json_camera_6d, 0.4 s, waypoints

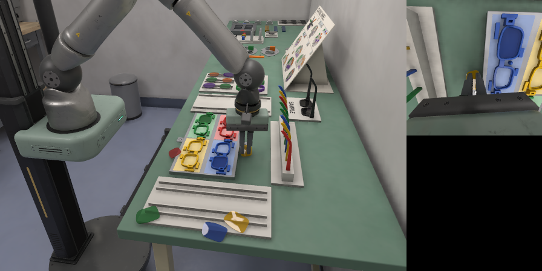R 121 39 909, 3 86 52, -100 -1 7, 7. Camera 522, -3 -86 -51
{"arm": {"position": [0.121, 0.039, 0.909], "rotation": [-0.070, 0.517, -0.853, -0.997, -0.013, 0.074], "gripper": 0.007}}

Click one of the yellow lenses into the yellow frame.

{"arm": {"position": [0.129, 0.042, 0.908], "rotation": [-0.071, 0.517, -0.853, -0.997, -0.012, 0.075], "gripper": 0.008}}
